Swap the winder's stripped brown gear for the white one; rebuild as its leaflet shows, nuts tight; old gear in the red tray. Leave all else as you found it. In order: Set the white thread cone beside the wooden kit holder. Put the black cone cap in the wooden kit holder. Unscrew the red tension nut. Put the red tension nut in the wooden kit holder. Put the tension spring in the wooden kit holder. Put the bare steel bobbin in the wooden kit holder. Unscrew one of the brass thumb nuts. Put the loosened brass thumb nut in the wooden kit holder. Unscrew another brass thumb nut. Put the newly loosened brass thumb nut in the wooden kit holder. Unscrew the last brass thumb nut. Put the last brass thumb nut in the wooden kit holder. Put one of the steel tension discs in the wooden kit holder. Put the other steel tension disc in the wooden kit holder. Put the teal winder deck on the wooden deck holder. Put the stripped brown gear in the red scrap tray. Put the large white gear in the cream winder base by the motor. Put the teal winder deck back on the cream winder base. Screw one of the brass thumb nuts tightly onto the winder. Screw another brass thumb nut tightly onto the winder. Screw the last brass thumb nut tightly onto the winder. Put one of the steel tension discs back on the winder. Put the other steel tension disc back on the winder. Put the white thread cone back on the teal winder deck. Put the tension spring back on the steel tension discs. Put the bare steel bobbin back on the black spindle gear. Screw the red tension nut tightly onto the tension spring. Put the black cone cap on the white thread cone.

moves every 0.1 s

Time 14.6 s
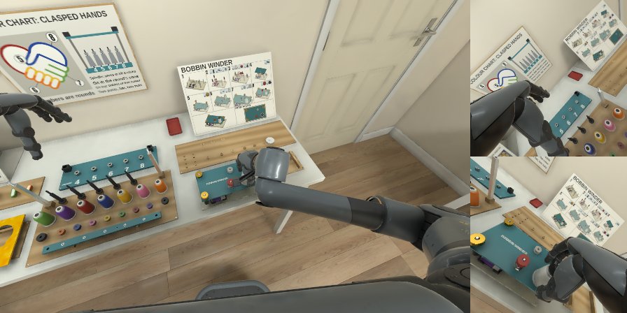C551 R510639338500600500466500594046t517515624i526578625m506578625r487540567e602596279 L392581327500600500511500401096t517513622i529394623m506393625r482393621e383588233 E495552

R500506500t500500499i500499500m500499500r500500499
Rt500497500r500500501
hold
hold
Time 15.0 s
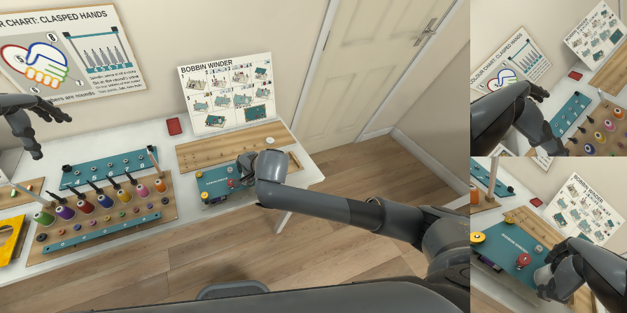C551 R509640338500600500466500594046t517516624i526578625m506578625r487540567e602596279 L392581327500600500511500401096t517513622i529394623m506393625r482393621e383588233 E495552

hold
Rt500501500i500499500m500499500
Rt500506500i500495500m500495500
hold
Ri499495500m500495500
Rt500504500i499495500m500495500
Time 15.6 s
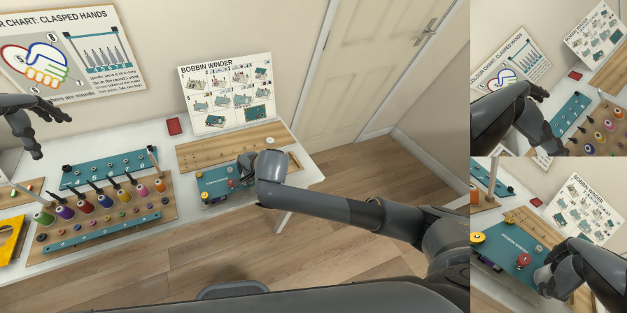C551 R509640338500600500466500594035t517521624i526573625m506573625r487540567e602596279 L392581327500600500511500401096t517513622i529394623m506393625r482393621e383588233 E495552

Rt500504500i499494500m500495500
Ri499494500m500495500
Rt500504500i500499500m500500499
Rt500510498i499494498m500495498r500500499
Rt503529490i499484495m500485494r500500497
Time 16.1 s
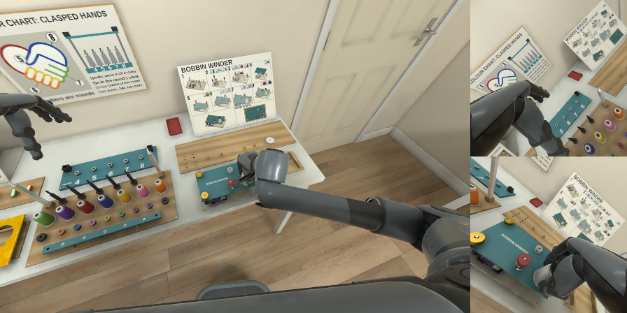C551 R509640339500600500466500594028t517525624i525569625m506570624r487540567e602596279 L392581327500600500511500401096t517513622i529394623m506393625r482393621e383588233 E495552

R501500500t506544478i498475490m500477490
Rt507547474i498473489m500475488r500500497
Ri498472489m500474488r500500497
Rt507546475r500500497
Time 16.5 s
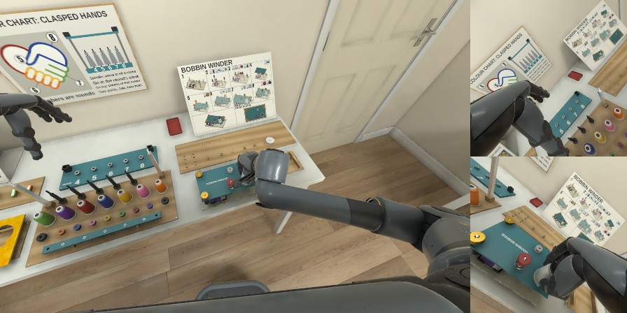C551 R510640339500600500466500594024t517528623i525568624m506569624r487540563e602596279 L392581327500600500511500401096t517513622i529394623m506393625r482393621e383588233 E495552

Rr500500497
Rr500500497
hold
Rr500501498
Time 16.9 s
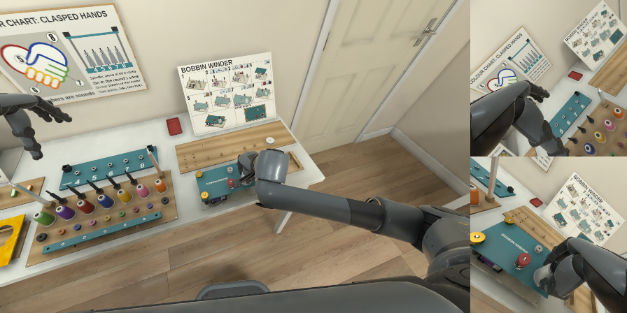C551 R510640339500600500466500594024t517528623i525568625m506569624r487540559e602596279 L392581327500600500511500401096t517513622i529394623m506393625r482393621e383588233 E495552

R500497500
R500495500
R500493501r500501499
R500491500
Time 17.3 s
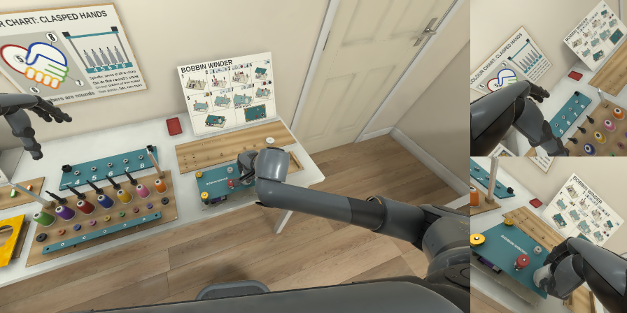C551 R509638338500600500466500594024t516528623i525567625m506569625r487542558e602596279 L392581327500600500511500401096t517513622i529394623m506393625r482393621e383588233 E495552

R501493500501500500500
R501495500
hold
hold
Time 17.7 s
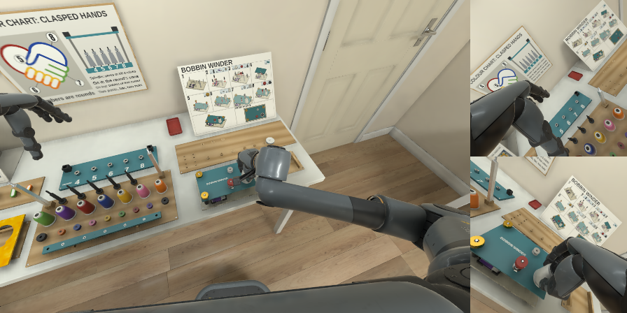C551 R510637338500600501466499594024t516528623i525567625m506569625r487542557e602595279 L392581327500600500511500401096t517513622i529394623m506393625r482393621e383588233 E495552

R500498500
R500492500
R500485500
R501479500
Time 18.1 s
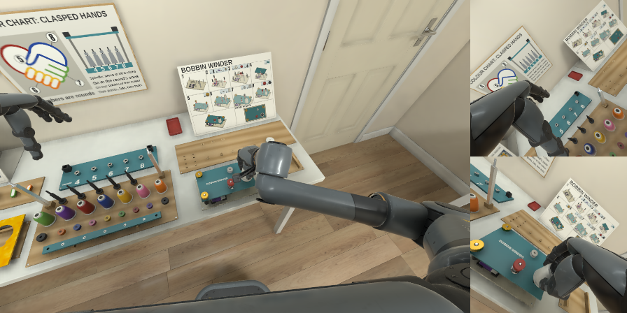C551 R510632338500600501466499594024t516528623i525567625m506569625r487542557e602594280 L392581327500600500511500401096t517513622i529394623m506393625r482393621e383588233 E495552

R501474500
R500471501
R501472502e502489511
R506475509
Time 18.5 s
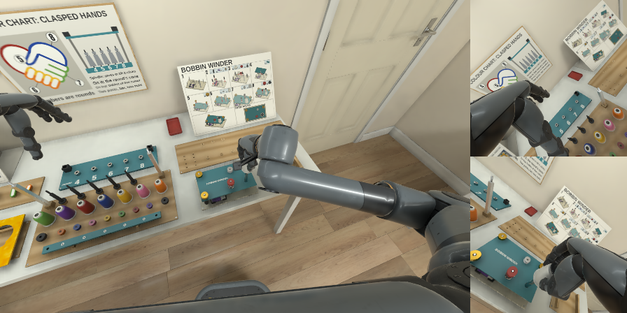C551 R510620339499600501466499594024t516528623i525567625m506569625r487542557e603591284 L392580327500600500511500401096t517513622i529394623m506393625r482393621e383588233 E495552

R513480518
R520495529
R526510538
R529517542
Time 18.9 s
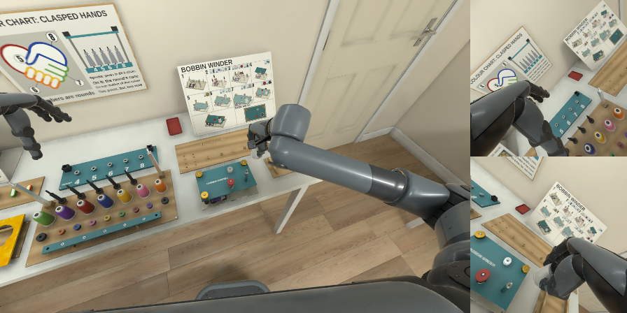C551 R519619353500600500466500594024t516528623i525567625m506569625r487542557e605586285 L392580327500600500511500401096t517513622i529394623m506393625r482393621e383588233 E495552

R530518543
R530518542
R530518542
R530518543
